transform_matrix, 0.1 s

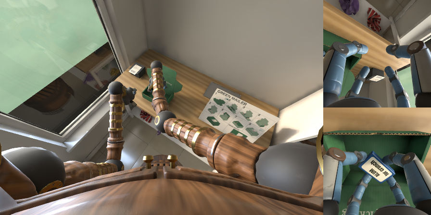R 730 23 944, 0 -1 -100, 98 20 0, 73, tips 0 -46 178, 31 0 178, 0 47 178, -32 0 178. L 606 238 1028, 36 1 -93, -68 69 -25, 66, tips 0 42 178, 43 0 179, 0 -43 179, -42 0 178. Base. Head -1 62. Camera 101 2 1836, 47 -1 -88, -2 -100 0
right matrix: -0.198 0.980 -0.001 0.730 0.980 0.198 -0.005 0.023 -0.005 -0.002 -1.000 0.944; gripper: 0.073; thumb: 0.000 -0.046 0.178; index: 0.031 0.000 0.178; middle: 0.000 0.047 0.178; ring: -0.032 0.000 0.178
left matrix: -0.645 -0.676 0.356 0.606 -0.722 0.692 0.006 0.238 -0.251 -0.253 -0.934 1.028; gripper: 0.066; thumb: 0.000 0.042 0.178; index: 0.043 0.000 0.179; middle: 0.000 -0.043 0.179; ring: -0.042 0.000 0.178
base: 0.000 0.000 0.000
head: -0.016 1.081

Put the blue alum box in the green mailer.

right matrix: -0.196 0.981 0.004 0.731 0.981 0.196 -0.004 0.022 -0.005 0.003 -1.000 0.905; gripper: 0.058; thumb: 0.000 -0.022 0.169; index: 0.001 0.000 0.161; middle: -0.001 0.013 0.164; ring: 0.001 0.000 0.159
left matrix: -0.645 -0.676 0.356 0.606 -0.722 0.692 0.007 0.238 -0.251 -0.252 -0.934 1.028; thumb: 0.000 0.042 0.179; index: 0.043 -0.001 0.179
head: -0.014 1.081
